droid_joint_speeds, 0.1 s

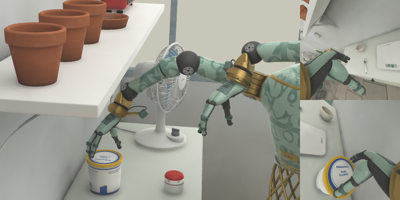R joints 116 23 -41 68 -97 44 85, 463 -436 934, 0 -2 -100, 100 0 0, 81, tips 13 -15 101, 17 90 104, 4 89 105. L joints 143 1 69 88 108 71 -100, 399 -41 1132, 0 0 -100, -100 0 0, 81, tips 13 10 103, 18 -89 104, 3 -89 105. Torso joints 710. Camera 1239 725 1566, -60 -73 -31, -78 62 3

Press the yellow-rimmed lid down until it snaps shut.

[-0.05, 0.04, 0.00, -0.06, -0.02, 0.05, 0.03, 0.00, 0.000, 0.018, 0.006, 0.000, 0.000, 0.000, 0.001, -0.012, 0.002, 0.01, 0.02, 0.00, 0.02, 0.00, -0.01, 0.00, 0.00, 0.000, 0.000, 0.000, 0.000, 0.000, 0.000, 0.000, 0.000, 0.000, 0.000]
